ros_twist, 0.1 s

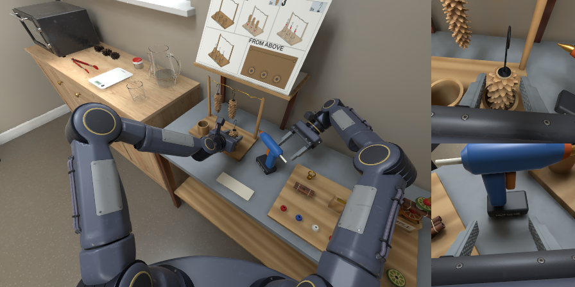R 571 -239 67, -34 65 -68, 88 47 1, 74. L 626 -24 82, 76 -49 -42, -54 -84 0, 49. Base. Camera 53 6 650, 67 6 -74, 9 -100 0

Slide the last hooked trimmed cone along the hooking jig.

right_twist: {linear: {x: 0.000, y: 0.000, z: 0.000}, angular: {x: 0.00, y: 0.00, z: 0.00}}
right_gripper: {position: 0.074}
left_twist: {linear: {x: 0.000, y: 0.000, z: 0.000}, angular: {x: 0.00, y: 0.00, z: 0.00}}
left_gripper: {position: 0.030}
cmd_vel: {linear: {x: 0.000, y: 0.000}, angular: {z: 0.00}}
